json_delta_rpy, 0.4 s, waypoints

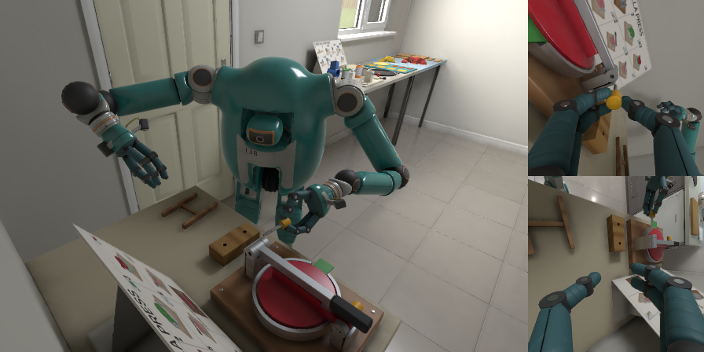R 473 -210 196, 9 66 -74, 44 64 63, 41, tips 0 -30 146, 12 29 147, -12 28 146. L 453 108 113, 77 -64 -9, -20 -38 90, 9, tips 0 13 144, 12 -14 146, -12 -12 146. Base. Camera 1029 137 579, -85 -13 -51, -17 98 4

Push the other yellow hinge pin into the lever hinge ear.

{"right": {"position": {"x": 0.0, "y": 0.1, "z": 0.2}, "thumb": {"thumb_x": 0.0, "thumb_y": 0.0, "thumb_z": 0.1}, "index": {"index_x": 0.0, "index_y": 0.4, "index_z": -0.1}, "middle": {"middle_x": 0.0, "middle_y": 0.1, "middle_z": -0.1}}, "left": {"position": {"x": 1.5, "y": 8.2, "z": -6.8}, "rotation": {"roll": -2.1, "pitch": -3.1, "yaw": 8.1}, "grip": 0.00, "thumb": {"thumb_x": 0.0, "thumb_y": -28.0, "thumb_z": -16.0}, "index": {"index_x": 0.0, "index_y": 26.0, "index_z": -13.0}, "middle": {"middle_x": 0.0, "middle_y": 24.1, "middle_z": -12.3}}}
